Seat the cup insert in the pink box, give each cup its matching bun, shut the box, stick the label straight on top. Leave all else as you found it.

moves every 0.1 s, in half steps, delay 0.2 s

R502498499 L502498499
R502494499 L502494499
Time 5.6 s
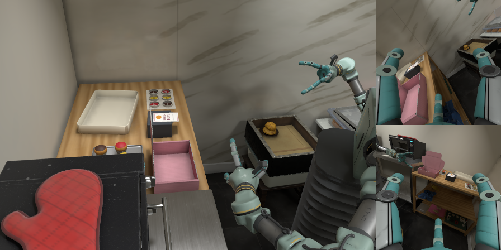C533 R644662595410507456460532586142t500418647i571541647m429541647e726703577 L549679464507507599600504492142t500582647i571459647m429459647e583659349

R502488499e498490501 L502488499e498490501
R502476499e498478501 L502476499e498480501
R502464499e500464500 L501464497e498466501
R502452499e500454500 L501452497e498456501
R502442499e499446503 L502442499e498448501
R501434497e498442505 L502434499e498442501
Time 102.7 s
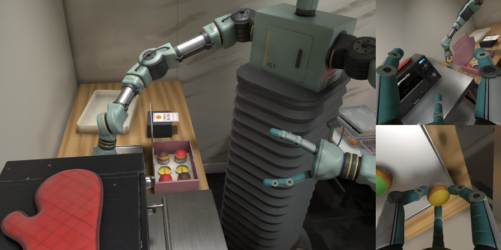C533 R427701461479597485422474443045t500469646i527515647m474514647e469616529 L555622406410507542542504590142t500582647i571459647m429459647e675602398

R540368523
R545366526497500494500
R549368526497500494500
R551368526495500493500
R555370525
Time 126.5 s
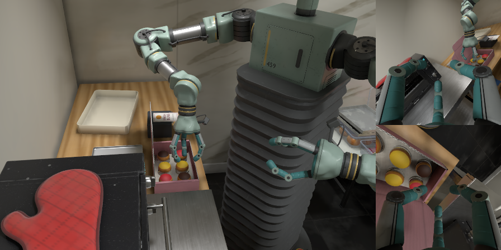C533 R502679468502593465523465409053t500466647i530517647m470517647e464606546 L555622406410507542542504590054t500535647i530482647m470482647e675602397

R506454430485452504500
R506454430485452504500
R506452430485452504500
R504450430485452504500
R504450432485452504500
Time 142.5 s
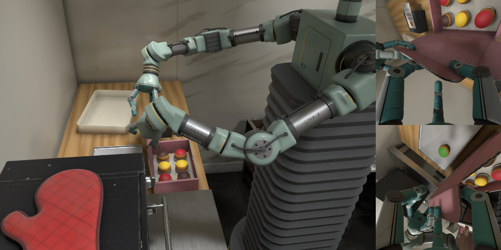C533 R463659504488571431596526510053t500465647i528517646m469517646e528617584 L467659474470571563544569443053t500533646i530480646m470482647e552635424

R507514500498490524500i505497501m505504500 L508516498495510524500
R510520501497494523500i505497501 L511520498494506522500t500502501
R511520503498502513500i505497501m505505500 L513522495498498513500t500503501i502509499e524534505
R513522506499510503500i505497501 L515522494499488503500
R512518509499518494500i505498501 L516522491501482495500
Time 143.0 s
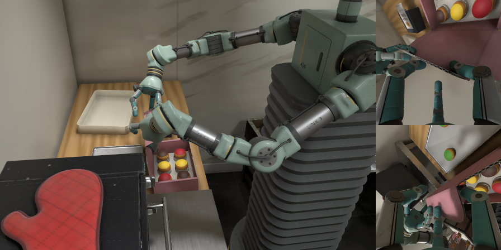C533 R464662504481568429591540514053t500465647i529516646m469517647e531622588 L467662474463568563530573439054t500534646i531481647m470482647e556641423

R513518511498520489500 L517520490504480491500i500508499
R510514513499524487500i504499501e504496514 L515516489504476486500
R506510510499528482500i502500500 L511512487504472484500
R500504512501532478500i498502500m505500499 L505508488506468478500i497506499
R497502511499534475500 L503506485507466475500
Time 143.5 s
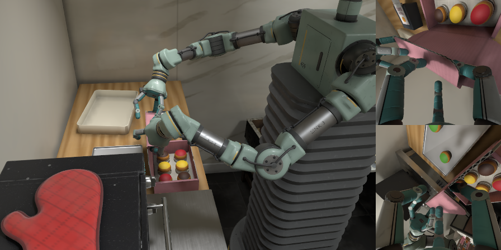C533 R465665506476569432594533500057t500465647i534515647m469521647e533622592 L470665472458569559544572446055t500535647i533484647m470482647e560645422

R495498512500534472500i497502500m505498499 L498502485508464474500i496505499
R494498510499534475500m504498499 L497500483507466475500i495504499
R497498506501524481500m504497499 L499500487505476481500
R499498503m503497499 Li494503499
L502502496500494496500i494503499
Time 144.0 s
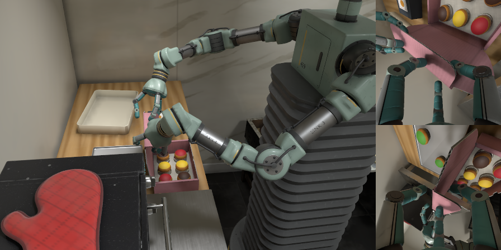C533 R464665509473573437596516477055t500465647i531517647m471520647e532619593 L469665469457573553566566463055t500535647i533485647m470482647e559644422

Li494502499
Rm503498499 L503502498i494503499
Li494503499
R501498502500506496500 L502502496501494495500i494503499
R499498505500518488500 L499500491504482486500
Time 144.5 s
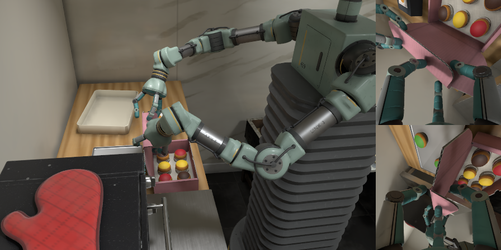C533 R464665509473574438596514476054t500465647i531517647m470517646e532618593 L469665469457574552568565464054t500535647i531483647m470482647e559644421

R495496507500528479500m502500500 L499500487507472480500
R494496510501534474500 L498500485507466475500
R494500510500534472500 L500502484507464473500
R497504511500534472500 L500506484507464473500
R500508512500534472500 L503512485507464473500
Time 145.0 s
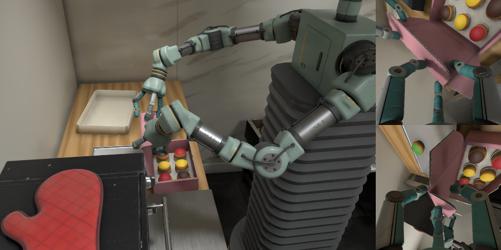C533 R462665511473577442591501459054t500465647i531517647m470517646e531616592 L468665467458577549580556480054t500535647i530482647m470482647e558642421

R500510512501536474500 L504514484507464473500i495504498
R501512513501536474500 L505516485507462473500
R501514513500536472500 L505516485507462473500
R501516513500536472500m505497499 L505518485506462471500
R501516513502536471500m506495499 L506520483506464471500i491504498
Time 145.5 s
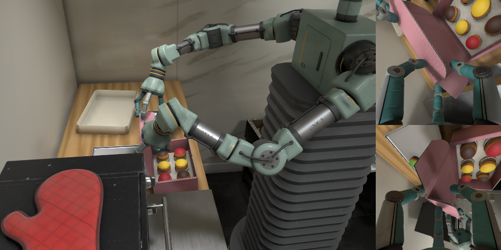C533 R462667513474582448577484438057t500464647i531517647m468520647e529613591 L468667465461581544591541505056t500535647i533482647m470481647e556640422

R501518513502536471500 L506522483506464471500m500503499
R502520515502536471500t500502499m507491498 L505524481504464470500i487503498
R504524514502536471500m508490498 L505526481505462469500i485504498m500505499
R505526516502536471500t500503499i497499499m505492498 L508528482505460469500i483504498m500506499
R506528518502536471500t500507498i491495497m509490497e494494485 L510532481506460471500i480505498
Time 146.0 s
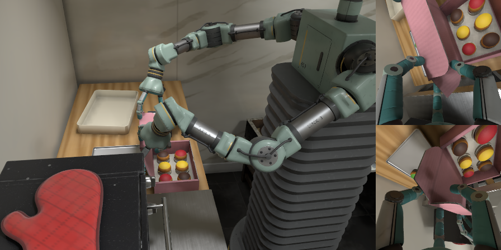C533 R461668515478585452554470422061t500464647i531517647m465525647e528611589 L469668462466585541593523529061t500535647i540484647m470479647e554638423

R502516511498538473500t500507498m506496498e490490483 L506522487508460474500i490500499m500502500
R502506511498538476500t500498500i502501500m499501501 L507508489508462477500i503497501m500499500
R506506510496538477500t500495501i506504501 L509506488509462479500i507495502m500498501
R507508512496538477500t500495502i507505502 L509508488509462479500i507497501
R504510511496538477500i503502501 L506510487510462478500i504498501
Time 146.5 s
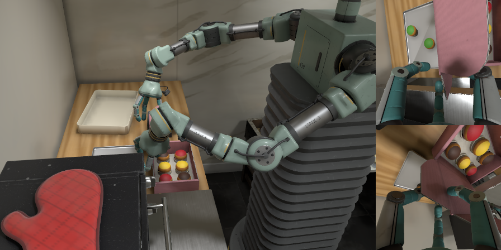C533 R461674519483589457525461411050t500467646i528516646m471517646e527610588 L470674459472589537583503555051t500535647i526484646m470484646e554638423

R503510512497536479500 L506510487511462480500e494498513
R503508510496536481500 L507508489511464482500
R505504509495532487500 L508506491508466491500
R508500507493530495500 L512500493508470498500
R512496505492528502500 L514496496507472505500
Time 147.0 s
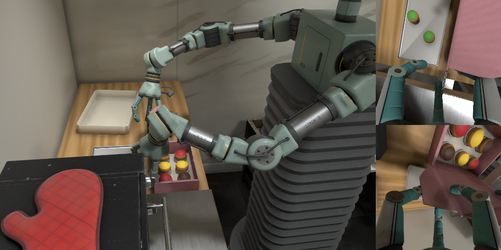C533 R462676521485590458495457410054t500465647i531518647m470517646e527610587 L470676456474590536565488575054t500535647i530482647m470483647e554639424

R513496506492528507500i499500500 L514496496507474508500
R512494505491526508500 L513496499506474510500
R512494505491526508500 L511494498506474510500
R511496503491526508500i497500499 L511494498506472510500t500499500
R511496503492526507500 L511496498506472510500
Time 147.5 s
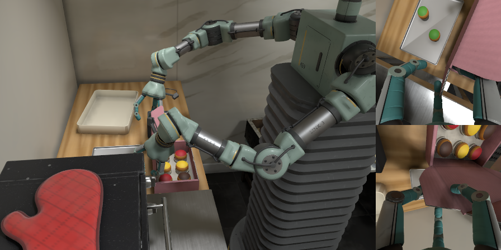C533 R463676522474586457479451415055t500465647i532517647m470517646e530610595 L472676456463586534550488585054t500536647i530482647m471481647e560645421

R513496502493526508500 L512496497506474510500m498502500
R513494502493526508500i496501499 L513496499505474509500
R513494499493528508500 L514496501505474509500
R513496499492528507500t500499499i495501499 L513496502505472509500t500498500m496503500
R513496499495528507500 L514496504503472510500
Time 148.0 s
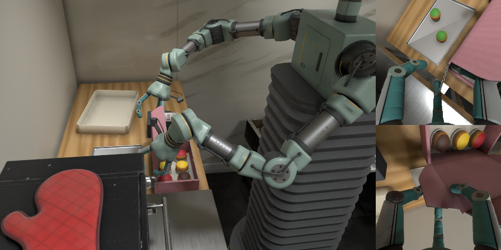C533 R465675523461582459467446422054t500466647i532517647m470517646e533611600 L474676455451582529534487593054t500536647i530482647m472481647e566651420

R513496499495528507500t500498500i494502500 L512496505503472510500t500498499m496504499
R513496499495528507500 L514496504503472510500t500498499m496504499
R513496499493528508500 L514496504503472510500t500498499
R512496497493528508500i495503499 L514496504502472508500m496504500
R514496496495528507500 L514496504502472508500
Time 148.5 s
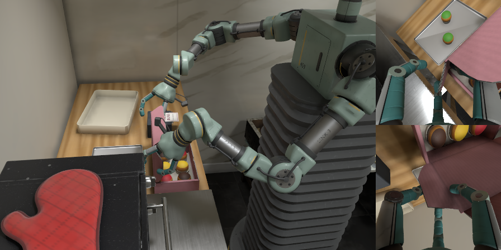C533 R466675523449579465456441432054t500465646i531516647m470517646e535614602 L476675456441578520516487598053t500534646i530482647m470482646e572657423

R520496491496524505500e499514491 L516498512503478505500
R529498478496512500500i496504499 L524500525505490501500m497503501
R532498475i497504500 L525500532m497502501
R524498477 Lt500501501
Rt500502500i502500501 Lm499503501
